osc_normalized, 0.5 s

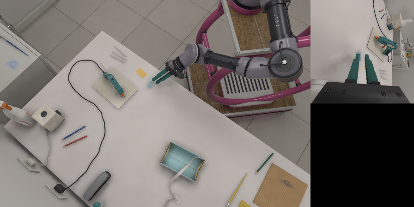R 696 182 53, 76 17 -63, 64 -38 67, 16. Camera 759 714 1168, -4 -34 -94, -99 12 0

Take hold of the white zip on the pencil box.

[-0.106, 0.513, 0.186, 0.181, 0.250, -0.011, 0.16]
